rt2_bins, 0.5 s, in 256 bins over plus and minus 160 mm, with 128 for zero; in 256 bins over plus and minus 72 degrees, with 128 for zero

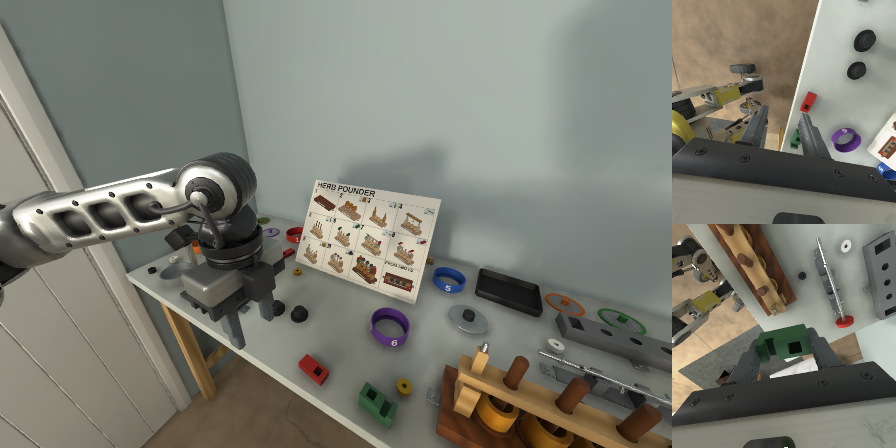R 349 -358 275, 0 -1 -100, 86 -51 1, 61. L 319 200 201, 0 0 -100, 96 -27 0, 43. Base. Camera 129 24 476, 87 23 -44, 26 -97 0

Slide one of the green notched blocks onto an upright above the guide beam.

0 115 146 86 128 128 154 136 128 128 128 128 128 128 155 128 128 128
